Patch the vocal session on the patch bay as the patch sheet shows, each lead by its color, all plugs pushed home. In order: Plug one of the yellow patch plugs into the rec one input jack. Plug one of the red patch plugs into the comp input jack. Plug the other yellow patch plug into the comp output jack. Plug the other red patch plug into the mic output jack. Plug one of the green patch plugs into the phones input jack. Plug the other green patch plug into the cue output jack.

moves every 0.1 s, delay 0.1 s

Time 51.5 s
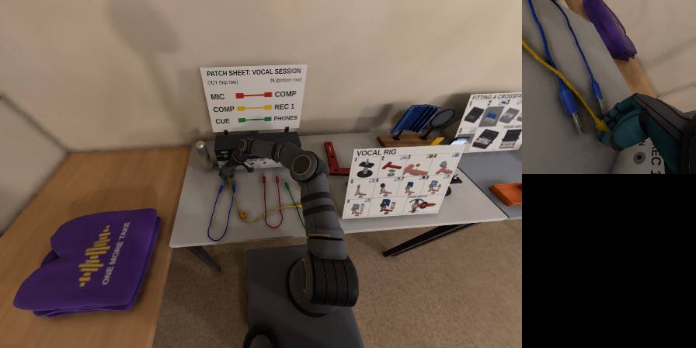C552 R460671378496599513404500472010t513529603i517552604m504552605e533595327 E495552

R502478492
R501481493
R501486495
R501493497
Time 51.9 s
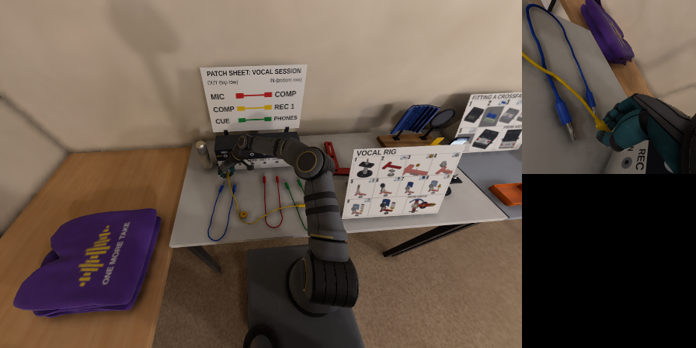C552 R460664376496599514404500472010t513529603i517552604m504552605e535589326 E495552

hold
hold
hold
R500500500500501498500
R499500501501504494500
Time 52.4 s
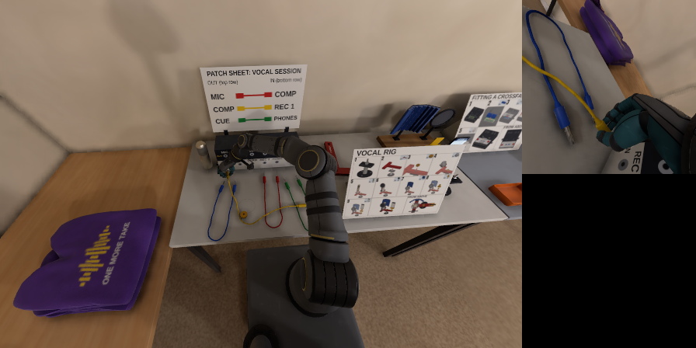C552 R460662375496599513404500472010t513529603i517552604m504552605e536588325 E495552

R497501502502507489500
R496501502503510485500
R496501504503511484500
R496500505503510486500
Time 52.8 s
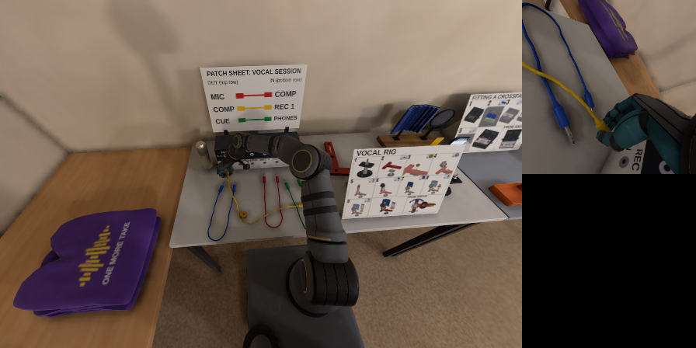C552 R460663376508599515403511479010t513529603i517552604m504552605e530585324 E495552

R497500505502507490500
R498499505502504495500
hold
hold
